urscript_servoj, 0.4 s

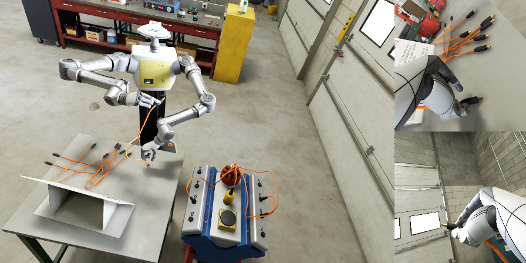R joints 90 64 -73 104 123 12 24, 732 -38 550, 16 96 -24, 72 5 69, 0, tips 17 40 134, 17 61 135, 7 48 68, -12 47 60. L joints 75 29 -81 88 85 -42 -27, 668 -77 71, 20 1 -98, 7 100 3, 16, tips 15 -28 134, 16 -73 135, 7 -47 80, -11 -43 71. Torso joints 774. Base. Camera 1633 -133 1200, -71 25 -66, 21 97 14
servoj([1.5778, 1.1212, -1.2816, 1.8115, 2.1466, 0.2153, 0.4220]) # right
rq_move(255) # right
set_thumb([0.017, 0.040, 0.134]) # right
set_index([0.017, 0.061, 0.135]) # right
set_middle([0.007, 0.048, 0.068]) # right
set_ring([-0.012, 0.047, 0.060]) # right
servoj([1.3154, 0.5123, -1.4109, 1.5298, 1.4812, -0.7307, -0.4771]) # left
rq_move(217) # left
set_thumb([0.015, -0.028, 0.134]) # left
set_index([0.016, -0.073, 0.135]) # left
set_middle([0.007, -0.047, 0.080]) # left
set_ring([-0.011, -0.043, 0.071]) # left
set_torso([0.774])
set_base([0.000, 0.000, 0.0000])

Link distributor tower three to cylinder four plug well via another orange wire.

set_thumb([0.022, 0.073, 0.118]) # right
set_index([0.024, 0.029, 0.117]) # right
servoj([1.2761, 0.4685, -1.4144, 1.4489, 1.4869, -0.7081, -0.5512]) # left
set_base([0.000, 0.000, 0.0003])
